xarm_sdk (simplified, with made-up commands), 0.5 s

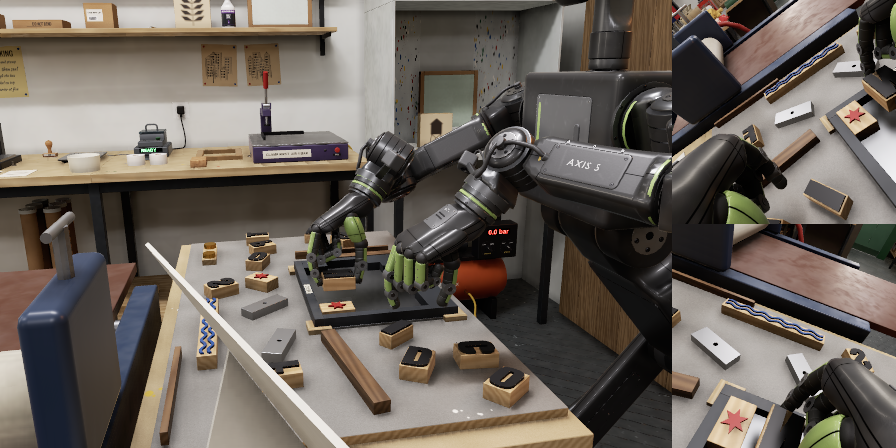R 501 53 67, 1 34 -94, 100 -5 0, 30, tips 15 15 124, 15 76 125, 6 45 63, -10 43 56, -22 42 50. L 419 213 86, 5 -8 -100, -100 -1 -5, 34, tips 15 -13 124, 15 -80 125, 6 -43 74, -10 -40 66, -21 -39 60. Base. Camera 656 906 386, -17 -95 -26, -98 18 -2
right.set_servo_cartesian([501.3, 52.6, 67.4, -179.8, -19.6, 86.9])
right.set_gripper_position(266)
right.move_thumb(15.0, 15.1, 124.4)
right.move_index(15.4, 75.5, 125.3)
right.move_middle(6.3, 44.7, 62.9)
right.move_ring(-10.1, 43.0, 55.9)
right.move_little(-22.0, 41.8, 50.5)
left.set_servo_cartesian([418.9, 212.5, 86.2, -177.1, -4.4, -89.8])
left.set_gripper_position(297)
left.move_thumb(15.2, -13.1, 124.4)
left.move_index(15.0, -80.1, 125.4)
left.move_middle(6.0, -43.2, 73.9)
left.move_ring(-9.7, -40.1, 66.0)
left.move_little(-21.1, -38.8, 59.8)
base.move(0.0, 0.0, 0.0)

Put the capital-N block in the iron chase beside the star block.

right.set_servo_cartesian([497.0, 57.5, 63.6, -179.7, -19.9, 89.2])
right.set_gripper_position(132)
right.move_thumb(16.0, 30.2, 122.3)
right.move_index(17.1, 61.1, 123.1)
right.move_middle(6.3, 44.3, 62.9)
right.move_ring(-10.4, 42.4, 56.2)
right.move_little(-21.5, 41.3, 50.8)
left.set_servo_cartesian([398.5, 239.0, 85.4, -180.0, -0.5, -89.8])
left.set_gripper_position(299)
left.move_thumb(15.2, -13.3, 124.4)
left.move_index(15.1, -79.4, 125.4)
left.move_middle(6.0, -43.2, 73.8)
left.move_little(-20.8, -38.7, 59.9)
base.move(0.0, -0.2, 0.0)
